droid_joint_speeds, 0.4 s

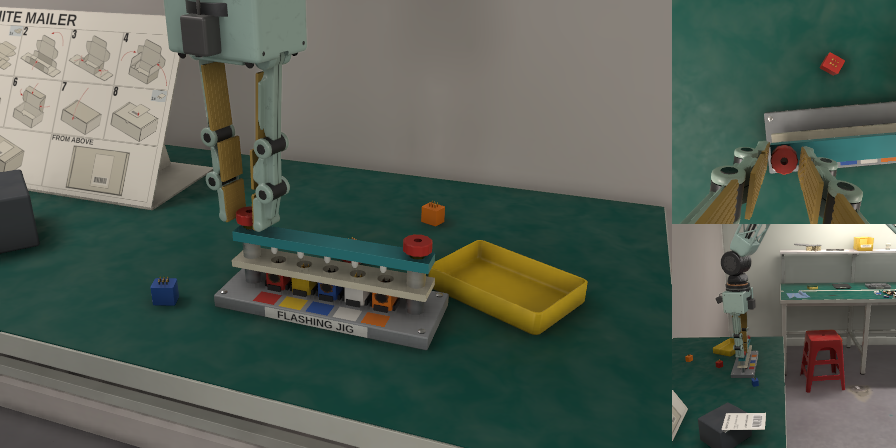R joints 23 43 104 0 32 170, 737 -303 114, 0 0 -100, -22 -98 0, 35. Torso joints 157. Camera 109 -652 416, 84 33 -42, 36 -93 -1

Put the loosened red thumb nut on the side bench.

[0.00, 0.00, 0.00, 0.00, -0.01, -1.18, 0.86, 0.000]
